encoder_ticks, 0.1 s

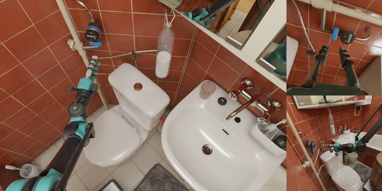R joints -55 29 143 -89 18 -3, 732 568 1013, 80 60 -1, -1 3 100, 36. Camera 524 -7 1838, 28 32 -90, 74 -67 -1
1421,2379,3675,1035,2256,2018,36

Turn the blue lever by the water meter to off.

1430,2409,3654,1026,2240,2039,36
